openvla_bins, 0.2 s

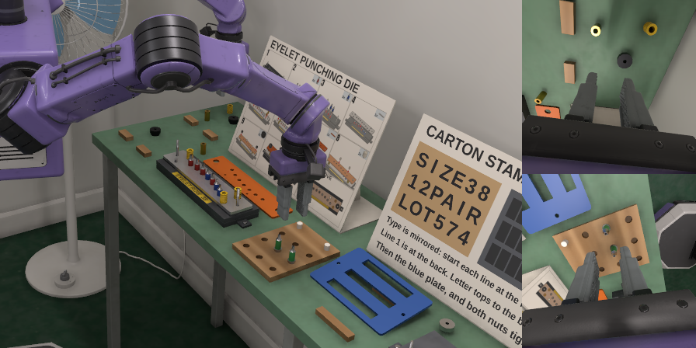R 60 67 1478, -7 87 49, -89 16 -42, 30. L -86 -218 2015, -4 90 44, 83 -21 51, 32. Base. Camera 902, 8 -87 -49

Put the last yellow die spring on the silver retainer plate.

128 128 128 128 128 128 81 131 121 161 132 124 131 86 128 128 128
